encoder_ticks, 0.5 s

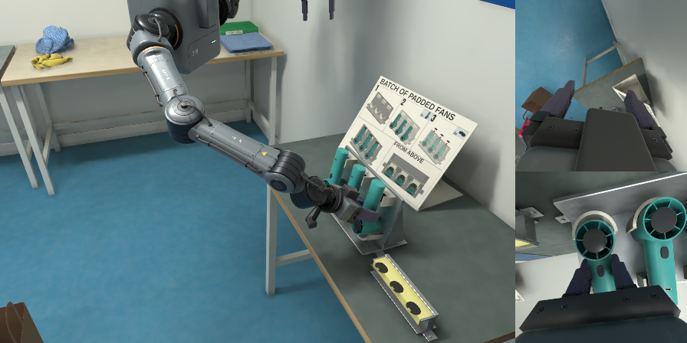R joints 59 43 -62 45 -36 25 47, 741 -362 108, 66 56 -50, -65 76 0, 38. L joints 4 126 13 118 -73 41 -137, 381 398 407, 13 -12 -98, 99 2 12, 94. Torso joints 416. Base. Camera 782 -1247 788, -31 77 -55, 93 37 0
2719,2539,1342,2565,1639,2330,2578,38,2094,3484,2201,3394,1223,2515,485,94,416,0,0,2048

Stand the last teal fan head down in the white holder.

2716,2515,1334,2525,1655,2348,2565,62,2094,3484,2201,3393,1223,2515,484,94,416,0,0,2048
